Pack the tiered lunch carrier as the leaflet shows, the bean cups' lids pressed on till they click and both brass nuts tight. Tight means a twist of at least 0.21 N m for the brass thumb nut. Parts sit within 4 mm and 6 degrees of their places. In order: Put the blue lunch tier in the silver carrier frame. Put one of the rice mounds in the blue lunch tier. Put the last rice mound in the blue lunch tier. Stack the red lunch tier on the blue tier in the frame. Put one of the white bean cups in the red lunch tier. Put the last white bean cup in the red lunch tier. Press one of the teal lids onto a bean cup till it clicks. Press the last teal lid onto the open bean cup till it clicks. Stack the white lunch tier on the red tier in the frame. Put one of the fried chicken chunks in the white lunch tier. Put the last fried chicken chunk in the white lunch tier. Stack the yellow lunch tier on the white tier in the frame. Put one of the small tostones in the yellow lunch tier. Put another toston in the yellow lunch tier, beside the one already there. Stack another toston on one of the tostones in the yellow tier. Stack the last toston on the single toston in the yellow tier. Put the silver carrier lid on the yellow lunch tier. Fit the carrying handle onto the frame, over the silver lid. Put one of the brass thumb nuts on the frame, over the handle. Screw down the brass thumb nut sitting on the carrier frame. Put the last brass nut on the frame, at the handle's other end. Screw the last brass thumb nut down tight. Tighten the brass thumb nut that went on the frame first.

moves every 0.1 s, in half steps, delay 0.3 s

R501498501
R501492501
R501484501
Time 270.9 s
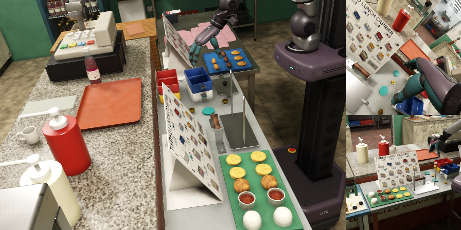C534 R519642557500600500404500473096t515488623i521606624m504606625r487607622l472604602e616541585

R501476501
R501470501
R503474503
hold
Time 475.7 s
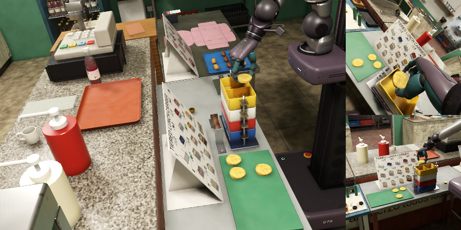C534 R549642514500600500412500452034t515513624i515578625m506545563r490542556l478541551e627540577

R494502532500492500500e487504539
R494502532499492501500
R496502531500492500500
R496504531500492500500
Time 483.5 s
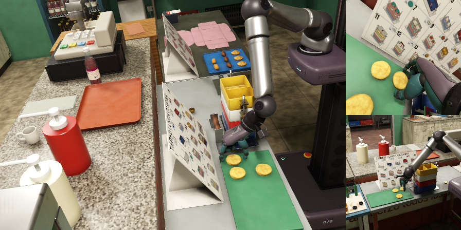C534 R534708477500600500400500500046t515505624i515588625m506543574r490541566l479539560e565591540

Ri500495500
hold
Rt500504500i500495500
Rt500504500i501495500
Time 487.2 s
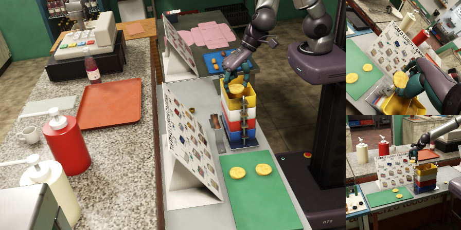C534 R541642499500600500407500464033t515513624i515579626m506545563r490542556l478542551e597549581

R516564548500478500500
R511554525499488499500
R507534510
hold
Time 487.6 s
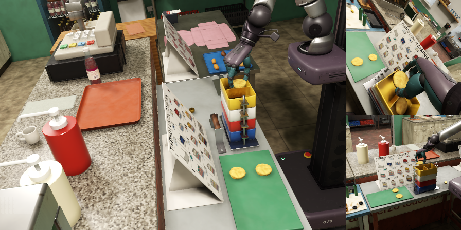C534 R545648513500600500417500444033t515513624i515579626m506545563r490542556l478542551e605547593

hold
hold
hold
R501508501
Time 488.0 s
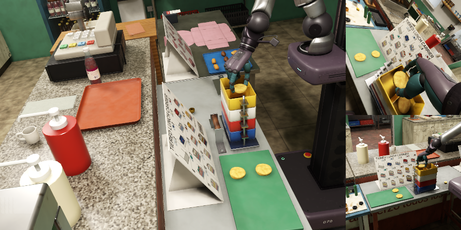C534 R546654514500600499419500441033t515513624i515579626m506545563r490542556l478542551e602548594

R501520501
R504540502
R504556502
R504558502
R504552502
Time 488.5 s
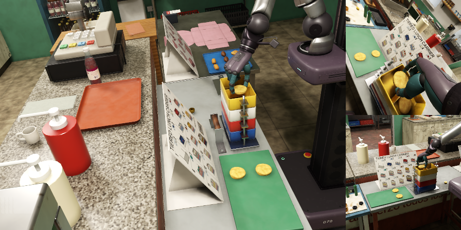C534 R546656514500600499419500441033t515513624i515579626m506545563r490542556l478542551e602548593

R503540500
R504528502
R503518503
hold
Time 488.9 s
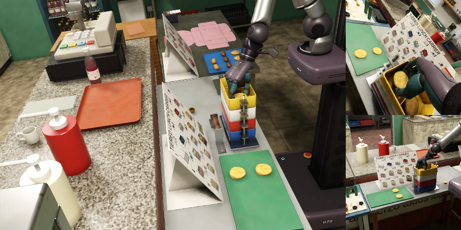C534 R546665514500600499419500441033t515513624i515579626m506545563r490542556l478542551e597550588

R501502501
hold
hold
R501498501t501509499i501491499r500501500
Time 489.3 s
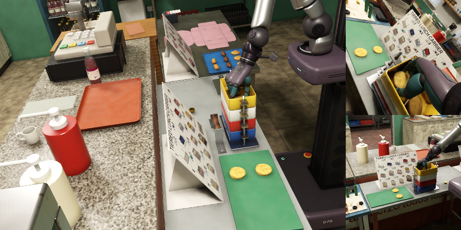C534 R546668514500600499419500441033t515513624i515579626m506545563r490542556l478542551e594551587

R503496503t500503500i500497500
Rt500499500i500501500r500499500
R503492503t500497500i500503500r500499500
R501482501t500497500i500503500
R501466501
R501440501t500499500i500502500m500499504r500500503l500499503
